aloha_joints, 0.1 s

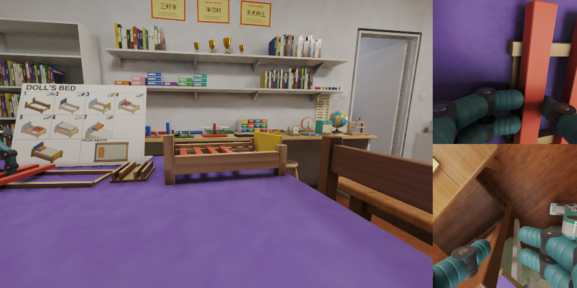R joints 135 105 -85 133 111 -91 -122, 375 -293 970, 9 0 -100, -100 0 -9, 25, tips 0 -22 145, 12 21 146, -12 21 147. L joints 77 106 -140 36 15 80 -138, 220 783 795, 18 -23 -96, 58 -76 29, 14, tips 0 37 147, 12 6 133, -12 7 133. Torso joints 367. Base. Head 34 9. Camera 170 52 948, 82 56 -15, 56 -83 0
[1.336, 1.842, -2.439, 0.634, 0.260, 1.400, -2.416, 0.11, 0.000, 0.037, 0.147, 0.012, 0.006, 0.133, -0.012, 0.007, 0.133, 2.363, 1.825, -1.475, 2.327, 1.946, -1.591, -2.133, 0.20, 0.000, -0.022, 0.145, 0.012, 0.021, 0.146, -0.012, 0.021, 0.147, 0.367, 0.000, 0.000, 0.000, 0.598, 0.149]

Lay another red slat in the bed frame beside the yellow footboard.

[1.342, 1.845, -2.438, 0.638, 0.254, 1.397, -2.415, 0.00, 0.000, 0.019, 0.143, 0.012, 0.016, 0.126, -0.012, 0.016, 0.126, 2.363, 1.825, -1.475, 2.328, 1.946, -1.591, -2.133, 0.20, 0.000, -0.022, 0.145, 0.012, 0.020, 0.146, -0.012, 0.021, 0.147, 0.367, 0.000, 0.000, 0.000, 0.597, 0.149]
